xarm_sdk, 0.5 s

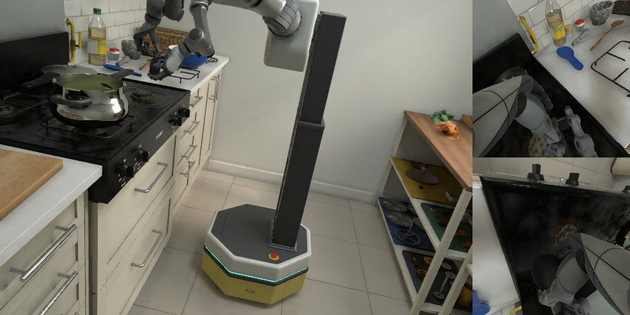R 591 85 1020, 90 -33 -29, 2 69 -72, 73, tips 11 5 134, 26 96 135, 7 93 135, -11 46 60. L 612 86 1070, -29 -11 -95, -94 21 26, 11, tips 16 -30 123, 18 -67 124, 7 -47 80, -11 -44 71. Base. Camera 46 1735 1408, 7 -91 -40, -98 -14 15
right.set_servo_cartesian([590.7, 84.7, 1020.2, -111.7, 38.8, -123.9])
right.set_gripper_position(594)
right.move_thumb(11.2, 5.4, 133.9)
right.move_index(26.1, 95.7, 135.2)
right.move_middle(7.0, 92.5, 135.4)
right.move_ring(-10.8, 46.4, 60.1)
left.set_servo_cartesian([611.5, 85.6, 1070.4, 164.6, -9.7, -100.2])
left.set_gripper_position(89)
left.move_thumb(16.2, -29.7, 122.6)
left.move_index(18.4, -66.9, 123.9)
left.move_middle(6.7, -46.6, 80.1)
left.move_ring(-10.8, -43.7, 71.4)
base.move(0.0, 0.0, 0.0)

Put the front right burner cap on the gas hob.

right.set_servo_cartesian([590.5, 84.4, 1020.6, -111.8, 38.8, -123.9])
right.set_gripper_position(472)
right.move_thumb(8.2, 15.3, 133.9)
right.move_index(25.1, 88.5, 135.3)
right.move_middle(7.1, 89.7, 134.8)
right.move_ring(-10.7, 46.5, 60.8)
left.set_servo_cartesian([611.8, 142.3, 1120.5, 168.0, -8.6, -106.6])
left.set_gripper_position(59)
left.move_thumb(17.4, -33.7, 122.6)
left.move_index(18.1, -66.2, 123.3)
left.move_middle(6.6, -46.8, 80.4)
left.move_ring(-10.8, -43.7, 71.5)
base.move(0.2, 0.0, 0.0)
